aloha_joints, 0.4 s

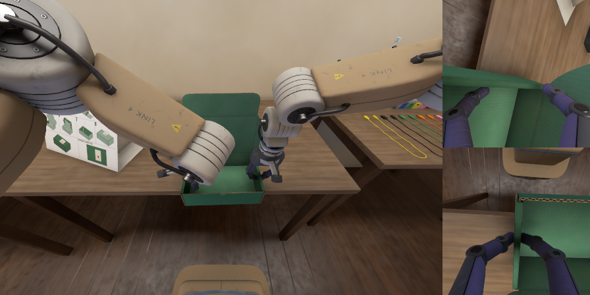R joints 119 10 -115 102 -65 15 89, 402 -128 67, 9 0 -100, -3 100 0, 3, tips 0 -9 145, 0 11 145. L joints 122 -14 -119 107 -78 -5 49, 426 109 76, 53 27 -80, 75 29 59, 84, tips 0 50 146, 0 -51 147. Torso joints 392. Base. Head 0 44. Camera 115 -1 484, 72 0 -70, 0 -100 0
[2.122, -0.246, -2.077, 1.865, -1.367, -0.088, 0.852, 0.67, 0.000, 0.050, 0.146, 0.000, -0.051, 0.147, 2.073, 0.183, -2.011, 1.787, -1.134, 0.261, 1.557, 0.02, 0.000, -0.009, 0.145, 0.000, 0.011, 0.145, 0.392, 0.000, 0.000, 0.000, 0.002, 0.768]

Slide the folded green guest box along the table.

[2.144, -0.222, -2.117, 1.640, -1.299, 0.173, 0.943, 0.46, 0.000, 0.041, 0.146, 0.000, -0.032, 0.146, 2.077, 0.186, -2.007, 1.792, -1.136, 0.263, 1.560, 0.00, 0.000, 0.015, 0.132, 0.000, -0.024, 0.123, 0.392, 0.000, 0.000, 0.000, 0.002, 0.767]
